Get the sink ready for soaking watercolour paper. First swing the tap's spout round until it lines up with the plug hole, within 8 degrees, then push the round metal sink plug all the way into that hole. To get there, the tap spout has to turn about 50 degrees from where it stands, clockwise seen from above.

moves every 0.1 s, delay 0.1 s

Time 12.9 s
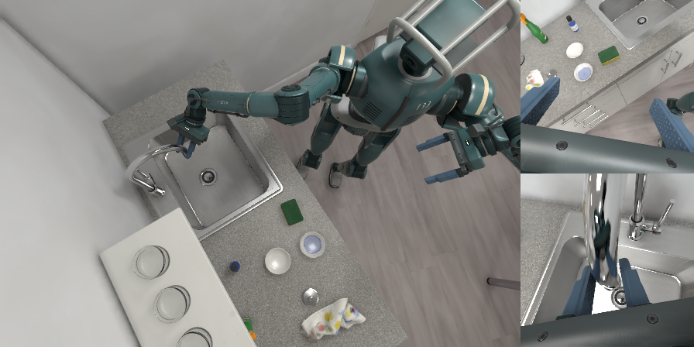C576 R436733325463573443416500554039e522661335 L617691305429568483515538591110e712698294

hold
hold
R502500503
R509498514
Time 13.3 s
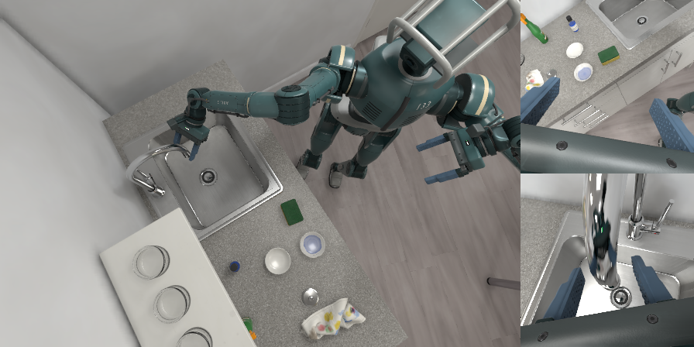C576 R436733325463574443416500554058e522661335 L617691305429568483515538591110e712698294

R518495522499499500500
R532493518499495499500e514482507
R542492505499491499500e521482503
R542494484499489500500e526488496
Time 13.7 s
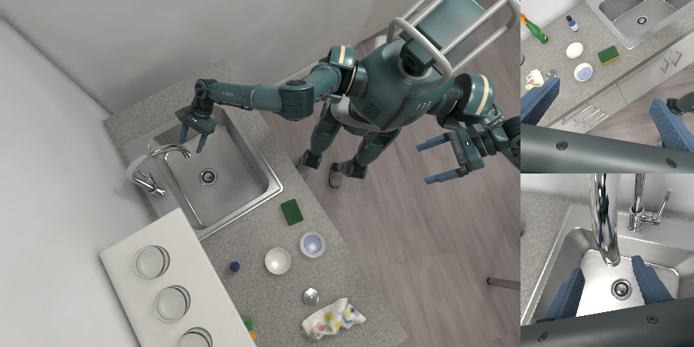C576 R447731332466573441413501550058e528654337 L617691306429568483515538591110e712698294

R538497466499488500500e528494491
R533500456499487500500e526498489
R530500454499487500500e523501489
R527500453499488500500e521503489
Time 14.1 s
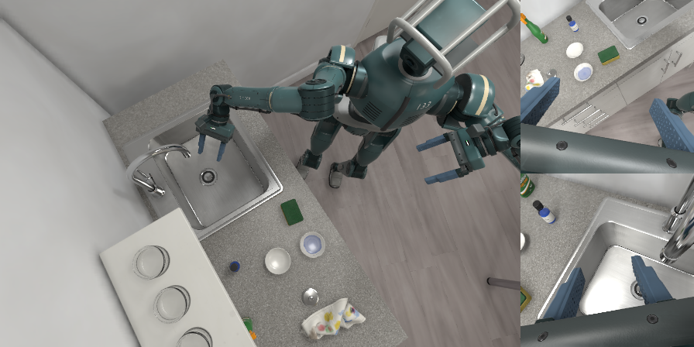C576 R463730317477572434406501533058e539653332 L617691305429568483515538591110e712698294

R525500452499489500500e518505490
R525501452499489500500
R525501452499489500500
R526501453498489500500
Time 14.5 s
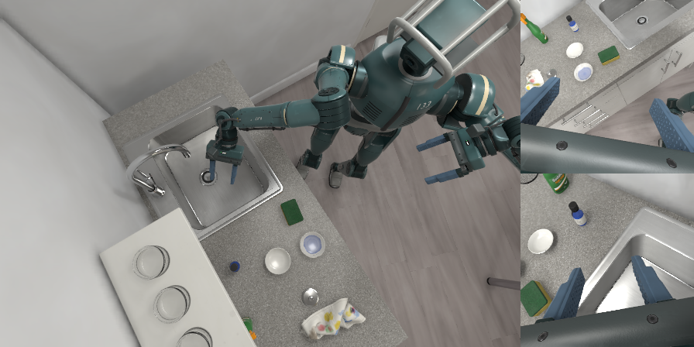C576 R474730296489571430401501516058e547656327 L617691305429568483515538591110e712698294

R527500454498489500500
R528501455499490500500
R529501455499491500500e513507494
R530501456498491500500
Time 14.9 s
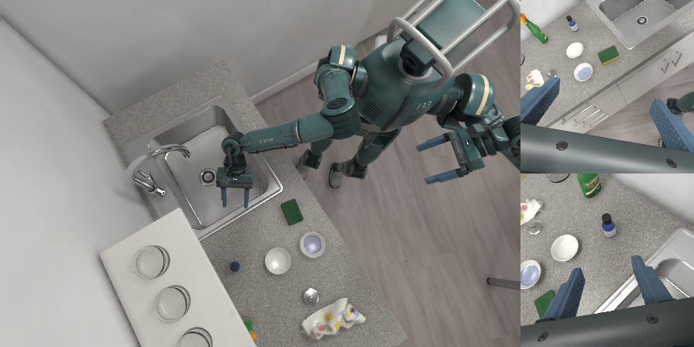C576 R486731275501570428400501501058e553660324 L617691305429568483515538591110e712698294

R531500457498492500500
R533500458498492500500
R534501459499492500500
R534501460499493500500
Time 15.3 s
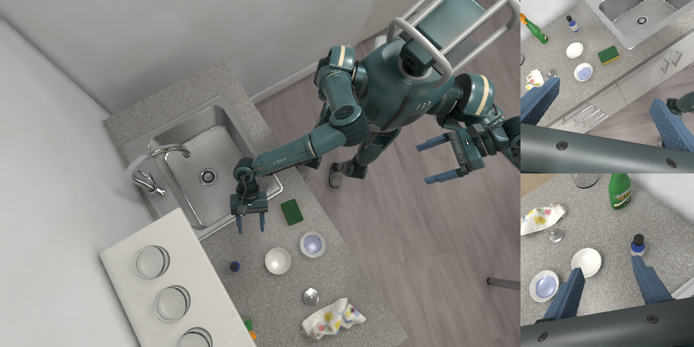C576 R500731256510568428401502488058e560664320 L617691305429568483515538591110e712698294

R535501461498494500500
R537501461498494500500e511509495
R537501462498494500500e510509496
R537501463498495500500e510511495
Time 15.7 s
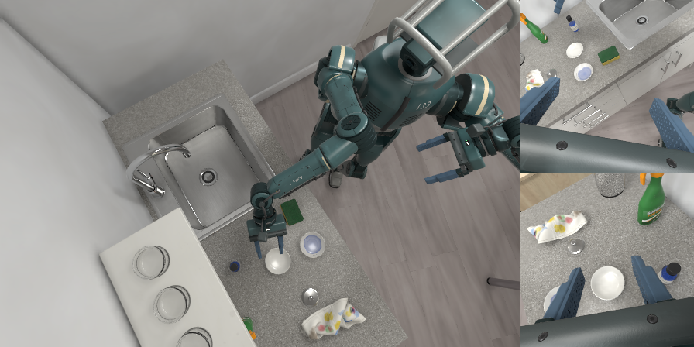C576 R516732238517567428403501478058e564669318 L617691305429568483515538591110e712698294

R539501464499496500500
R539500465499496500500
R539501466498496500500
R537501469498497500500
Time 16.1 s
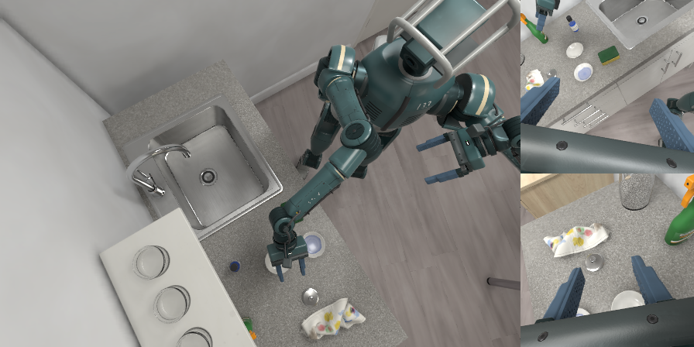C576 R532733222522566428404501471058e569675315 L617691305429568483515538591110e712698294

R533501473499497500500
R527500478499497500500
R521500483
R512500491
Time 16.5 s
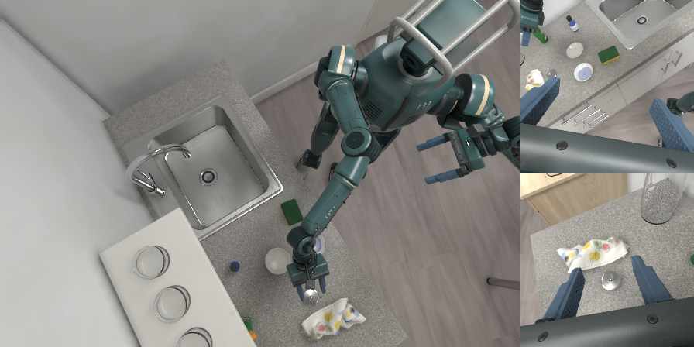C576 R546733211526565428406501467058e570681313 L617691305429568483515538591110e712698294

hold
hold
R499499500
hold
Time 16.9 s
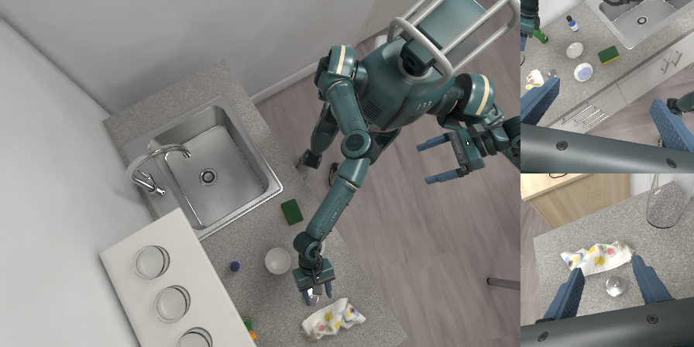C576 R548733209526565428406501467058e570681313 L617691305429568483515538591110e712698294

hold
R500504500e499502501 L500504500e500504500
R500510500e499508501 L500510500e500510500
R500516500e500515500 L500516500e499516500
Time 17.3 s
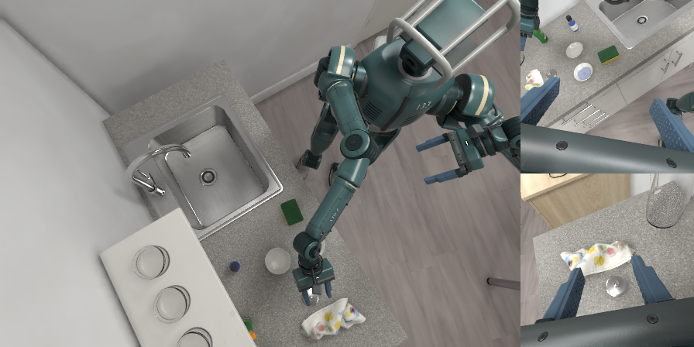C576 R548736209526565428406501467058e570683313 L617693306429568483515538591110e712700294

R500521500e500519500 L500521500e501520500
R500524500e500521500 L500524500e502522501
R499522500e500521500 L500522500e501521500
R500520500e500519500 L500519500e500519500
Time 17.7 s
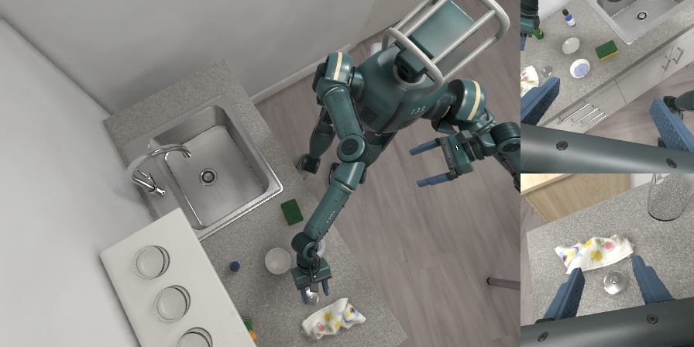C576 R548745209525565428406501467058e570692313 L617703305429568483515538591110e713710294

R500519500e500518500 L500519500e500519500
R500516500e500517500 L500517500e500517500
R500517500e500518500 L500517500e500517500
R500518500e500518500 L500517500e499518500
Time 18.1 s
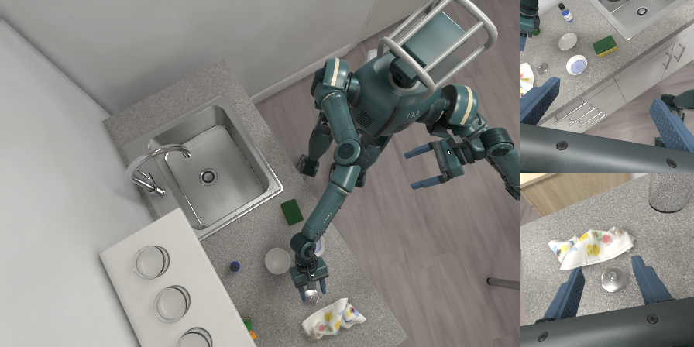C576 R548753209526565428406501467058e570700313 L617711305429568483515538591110e713718294

R500518500e500518500 L500517500e499518500
R500518500e500518500 L500518500e500518500
R500517500e500518500 L500518500e500518500
R500517500e500518500 L500518500e500518500
